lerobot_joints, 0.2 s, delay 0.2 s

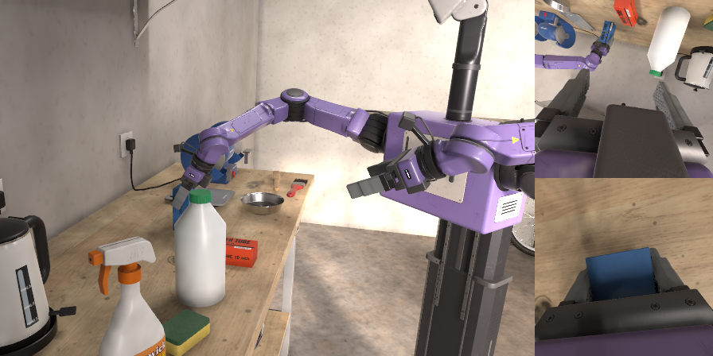R joints 123 65 41 88 57 72 51, 586 -519 88, 33 -33 -88, -71 -71 0, 66. L joints 158 59 32 125 -4 -33 138, 463 91 296, 29 -84 -46, 91 39 -14, 94. Torso joints 789. Camera 1122 706 547, -55 -79 -28, -83 56 4
{"right_j1.pos": 123.4, "right_j2.pos": 65.4, "right_j3.pos": 41.2, "right_j4.pos": 87.7, "right_j5.pos": 57.0, "right_j6.pos": 71.8, "right_j7.pos": 50.6, "right_grip.pos": 70, "left_j1.pos": 157.5, "left_j2.pos": 59.3, "left_j3.pos": 31.8, "left_j4.pos": 124.8, "left_j5.pos": -4.0, "left_j6.pos": -32.5, "left_j7.pos": 137.9, "left_grip.pos": 100, "t1.pos": 789.0}

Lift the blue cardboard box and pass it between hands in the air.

{"right_j1.pos": 124.2, "right_j2.pos": 65.5, "right_j3.pos": 41.2, "right_j4.pos": 87.8, "right_j5.pos": 57.1, "right_j6.pos": 72.6, "right_j7.pos": 49.9, "right_grip.pos": 63, "left_j1.pos": 157.6, "left_j2.pos": 59.3, "left_j3.pos": 31.8, "left_j4.pos": 124.8, "left_j5.pos": -4.0, "left_j6.pos": -32.5, "left_j7.pos": 137.9, "left_grip.pos": 100, "t1.pos": 789.0}
